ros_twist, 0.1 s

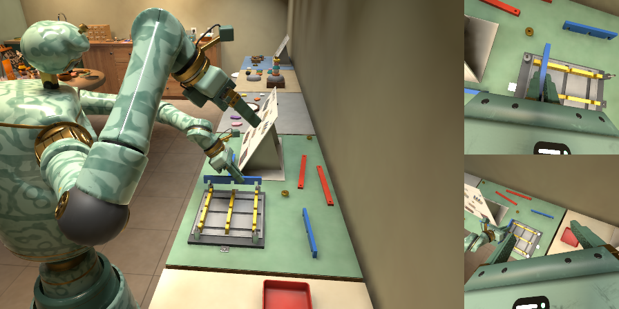R 395 -448 441, 68 -2 -73, -1 -100 2, 110. L 564 -190 102, 49 -36 -79, -59 -80 0, 9. Base. Camera 76 -968 652, 45 77 -45, 86 -51 -2

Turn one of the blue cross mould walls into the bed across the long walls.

right_twist: {linear: {x: 0.000, y: 0.000, z: 0.000}, angular: {x: 0.00, y: 0.00, z: 0.00}}
right_gripper: {position: 0.110}
left_twist: {linear: {x: 0.000, y: -0.003, z: -0.082}, angular: {x: 0.01, y: 0.01, z: -0.02}}
left_gripper: {position: 0.000}
cmd_vel: {linear: {x: 0.000, y: 0.000}, angular: {z: 0.00}}
